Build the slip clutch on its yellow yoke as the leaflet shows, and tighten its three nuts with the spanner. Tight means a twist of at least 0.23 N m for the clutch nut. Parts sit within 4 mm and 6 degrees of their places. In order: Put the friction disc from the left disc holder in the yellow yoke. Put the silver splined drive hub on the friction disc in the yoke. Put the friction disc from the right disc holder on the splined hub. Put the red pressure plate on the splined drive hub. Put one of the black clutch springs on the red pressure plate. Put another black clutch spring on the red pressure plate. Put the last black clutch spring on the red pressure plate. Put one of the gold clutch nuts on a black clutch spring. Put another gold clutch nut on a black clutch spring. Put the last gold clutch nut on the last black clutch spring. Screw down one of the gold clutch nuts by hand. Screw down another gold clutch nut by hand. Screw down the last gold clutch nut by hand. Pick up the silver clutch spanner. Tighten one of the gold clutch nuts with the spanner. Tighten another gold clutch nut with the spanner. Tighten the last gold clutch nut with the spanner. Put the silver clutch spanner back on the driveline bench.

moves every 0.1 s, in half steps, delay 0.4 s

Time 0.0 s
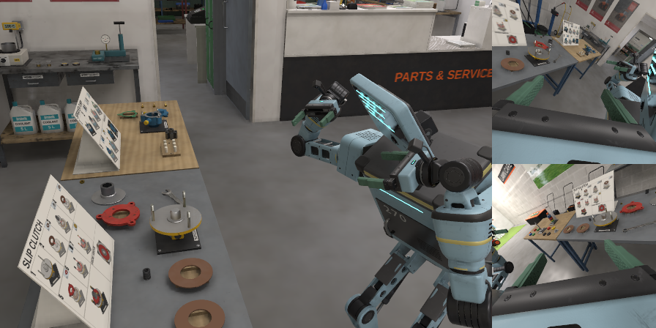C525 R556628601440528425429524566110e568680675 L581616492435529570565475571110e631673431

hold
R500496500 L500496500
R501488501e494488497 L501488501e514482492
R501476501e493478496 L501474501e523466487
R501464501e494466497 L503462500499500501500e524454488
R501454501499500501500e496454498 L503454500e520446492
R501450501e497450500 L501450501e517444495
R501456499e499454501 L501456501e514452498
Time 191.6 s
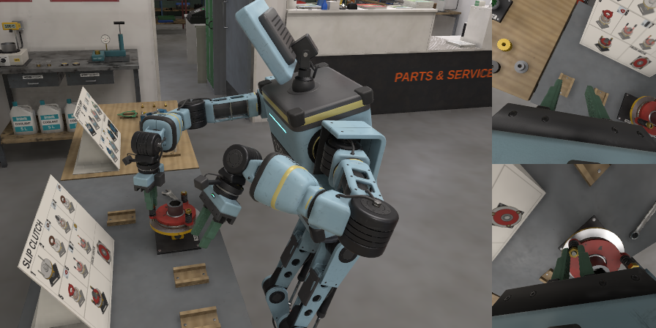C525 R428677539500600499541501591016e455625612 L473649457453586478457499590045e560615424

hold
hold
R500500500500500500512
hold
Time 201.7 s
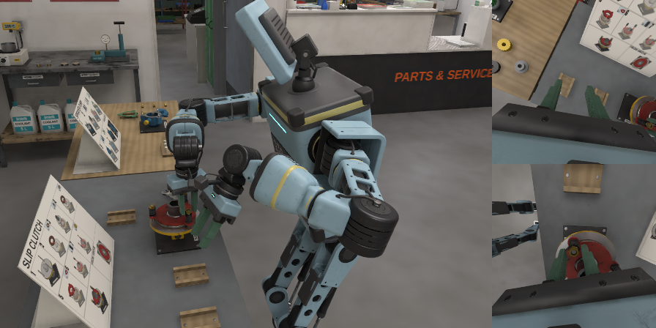C525 R458676530500600500425500434027e456623608 L473649457453586478457499590045e560615424

R500500500500390500500
R500500500500392500500
R500500500500394500500
R500500500501392499500
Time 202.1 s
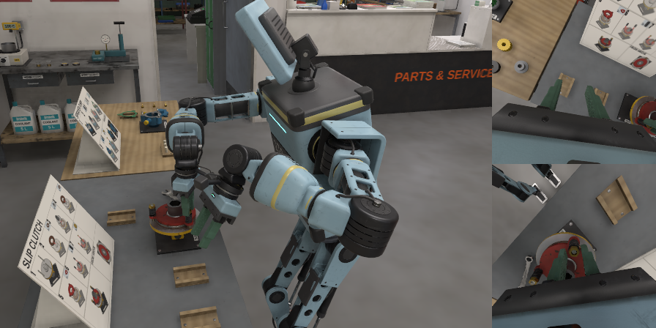C525 R458676530500600500495500400027e456622608 L473649457453586478457499590045e560615424

R500500500501400499500
R500500500500436500500
R500500500500476500500
R500500500500496500500
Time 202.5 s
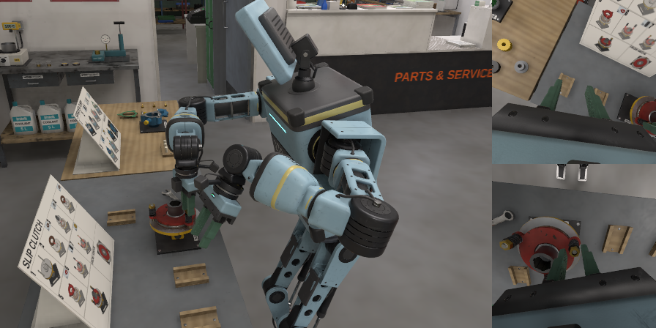C525 R458676530500600499560500420027e456622608 L473649457453586478457499590045e560615424

R500500500500500500486
hold
hold
hold
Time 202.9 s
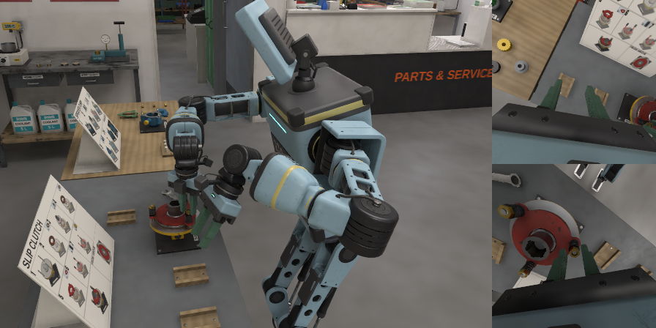C525 R458676530500600500586500449027e456621608 L473649457453586478457499590045e560615424

R497500500500508500500
R497500500500546500500
R497500500500586500500
R497500500500606500500
R497500500499608501500
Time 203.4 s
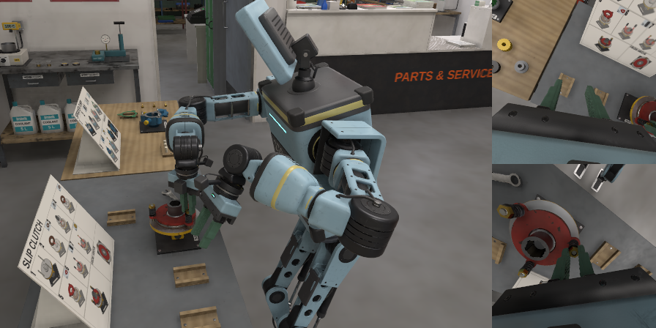C525 R458676530500600499586499449016e456621608 L473649457453586478457499590045e560615424

R497500500499610501500
R499500501500610500500
R499500501500610500500
R499500501500610500500
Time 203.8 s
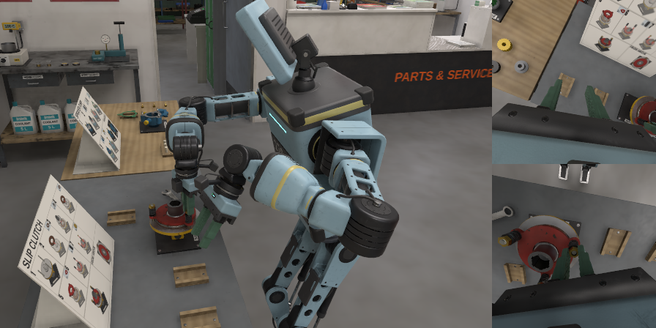C525 R458676530501600500541499409016e456622608 L474649457453586478457499590045e560615424

R497500503500608500500
R497500503501608501500
R497500503501610501500
R497500503499610501500
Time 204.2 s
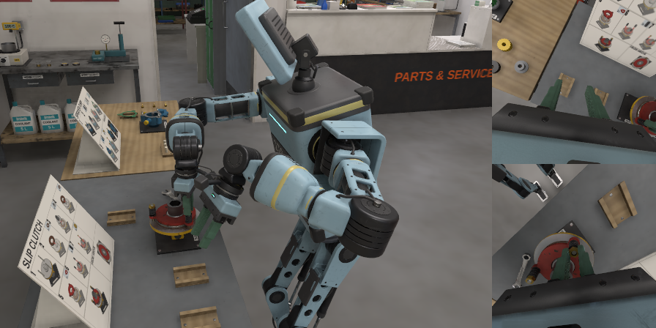C525 R458676530501600499462499408016e456623608 L473649457453586478457499590045e560615424

R499500501499610501500
R499500501501610501500
R499500501501610501500
R500500503500608500500
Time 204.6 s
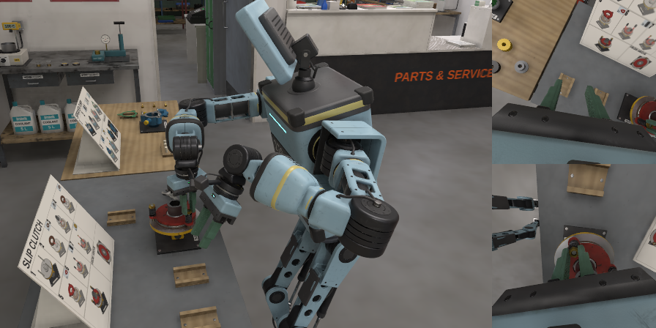C525 R458676530501600500411500454016e456624608 L474649457453586478457499590045e560615424

R500500503500608500500
R500500503500608500500e503514500
R500500503500610500500
R499500501500608500500
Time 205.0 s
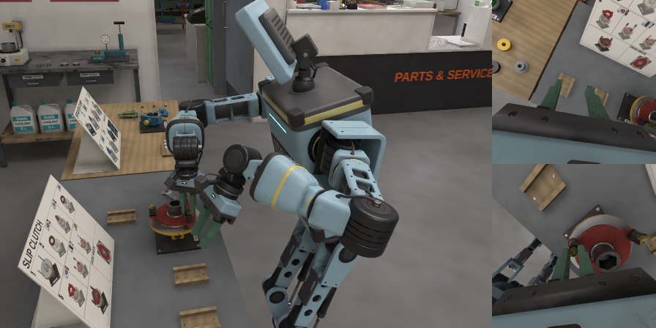C525 R458676530500600499406500533016e456625608 L473649457453586478457499590045e560615424

R499500501500608500500
R500500500500608500500
R500500500500608500500
R500500500500606500500
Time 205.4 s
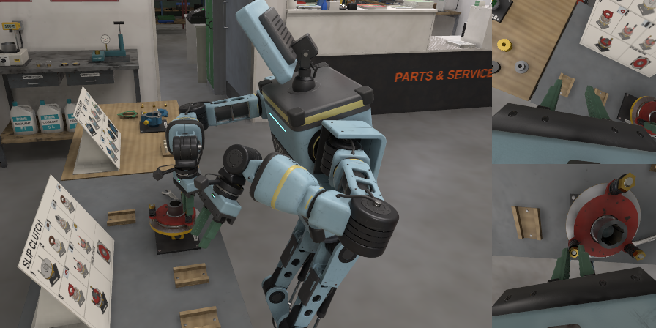C525 R458676530500600499468501595016e456628608 L473649457453586478457499590045e560614424

R500500500500608500500
R500500500500602500500
R500500500500564500500
hold
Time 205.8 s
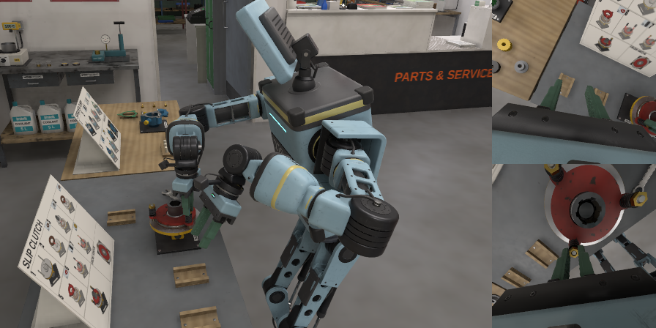C525 R458676530500600499546501589016e457630608 L473649457453586478457499590045e560614424

hold
R500498500500500500500
hold
hold
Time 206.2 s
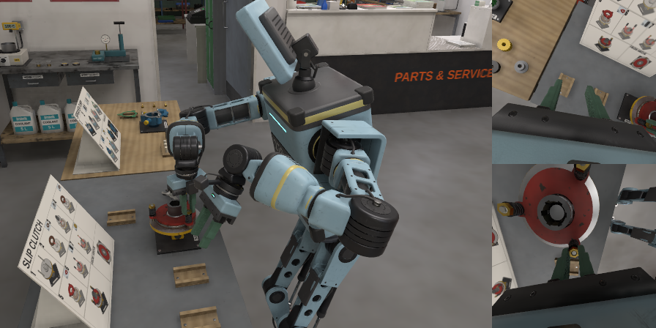C525 R458676530500600499588500548016e457631607 L473649457453586478457499590045e560614424

R500498500500500500511
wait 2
R500502500
R500502500500492500500
R500500500500454500500
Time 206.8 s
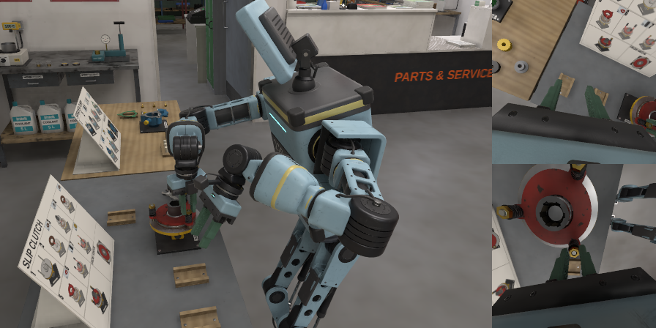C525 R458676530500600499588500548027e457631607 L473649457453586478457499590045e560614424

R500500500500416500500
R500500500500396500500
R500500500500394500500
R500500500500392500500
R500500500500390500500
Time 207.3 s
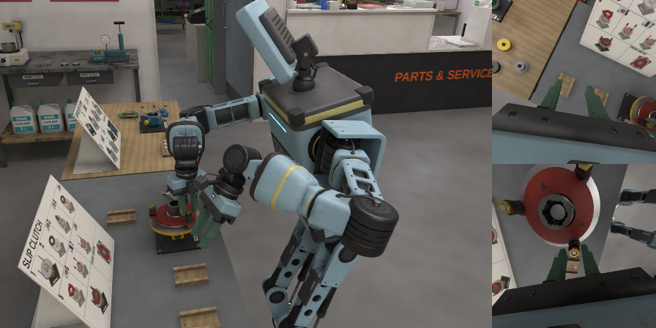C525 R458676530500600499574500567027e457630607 L473649457453586478457499590045e560614424

R500500500501392501500
R499500501501394501500
R500500500500392500500
R500500500501390499500
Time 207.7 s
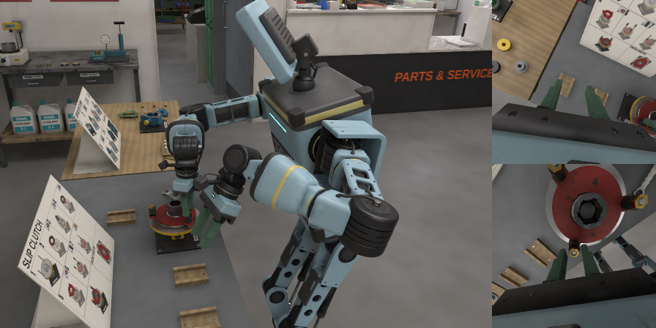C525 R458676530500600499504501600027e456628608 L473649457453586478457499590045e560614424

R500500500501392499500
R500500500500392500500
R500500500500392500500
R500500500500392500500
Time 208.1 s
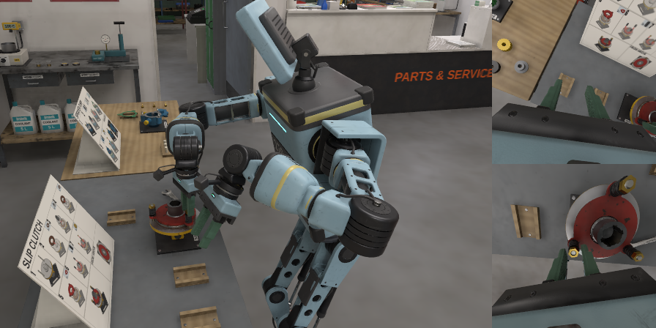C525 R458676530500600499431500572027e456626608 L473649457453586478457499590045e560614424

R500500500501392499500
R500500500501390499500
R500500500499392499500
R500500500499392499500
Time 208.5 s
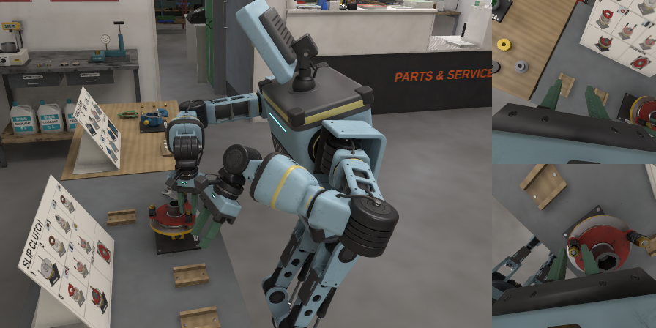C525 R458676530500600500400500500027e456625608 L473649457453586478457499590045e560614424

R500498500500392500500
R500498500501392501500
R500500500500392500500
R500502500501392499500
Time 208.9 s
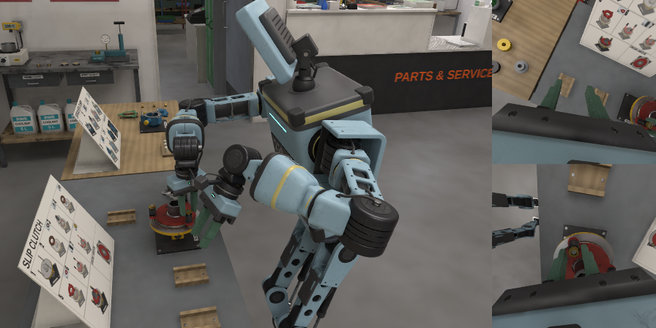C525 R458676530500600499424500435027e456624608 L473649457453586478457499590045e560614424

R500500500501392499500
R500500500500390500500
R500500500500394500500
R500500500500400500500
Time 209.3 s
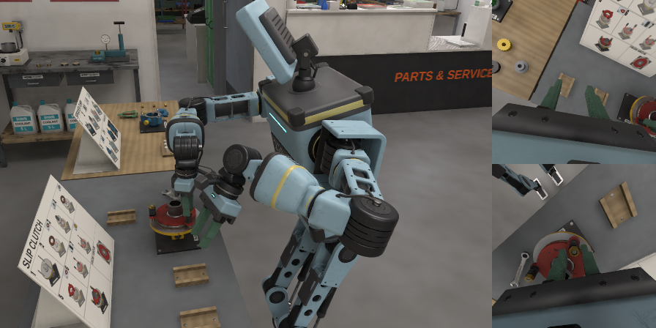C525 R458676530500600499504499400027e456622608 L473649457453586478457499590045e560614424

R500500500500436500500
hold
hold
R500500500500500500486
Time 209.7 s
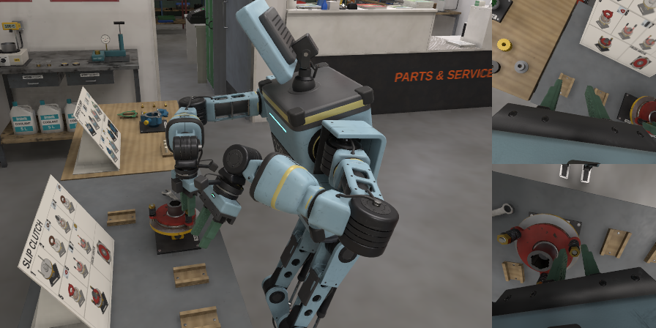C525 R458676530500600499574499433027e456622608 L473649457453586478457499590045e560614424

hold
hold
hold
R499500501500508500500
